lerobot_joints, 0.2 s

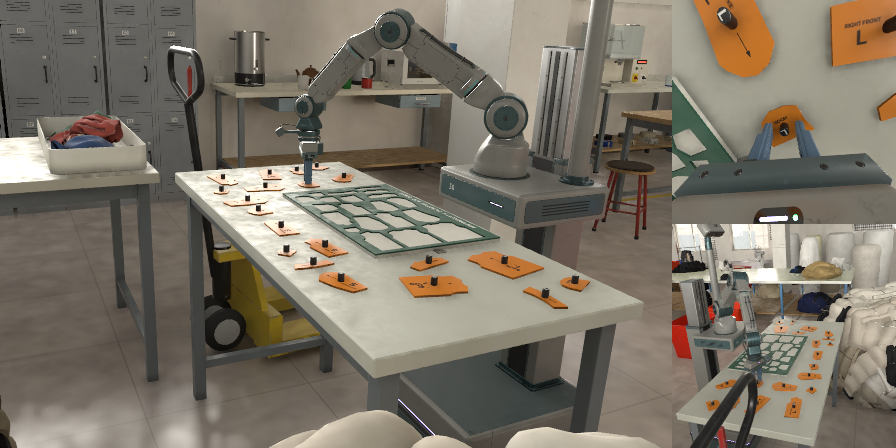R joints 39 51 -11 88 12 43 -37, 456 -419 842, -1 0 -100, -32 -95 0, 30. Torso joints 536. Base. Camera 1275 1430 1329, -43 -85 -30, -90 44 4
{"j1.pos": 39.1, "j2.pos": 50.6, "j3.pos": -11.1, "j4.pos": 88.1, "j5.pos": 12.3, "j6.pos": 42.6, "j7.pos": -36.7, "grip.pos": 27, "t1.pos": 535.9, "forward.pos": 0.0, "left.pos": 0.0, "turn_left.pos": 0.0}

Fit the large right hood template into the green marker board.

{"j1.pos": 39.1, "j2.pos": 50.6, "j3.pos": -11.1, "j4.pos": 88.1, "j5.pos": 12.3, "j6.pos": 42.7, "j7.pos": -36.7, "grip.pos": 0, "t1.pos": 535.9, "forward.pos": 0.0, "left.pos": 0.0, "turn_left.pos": 0.0}
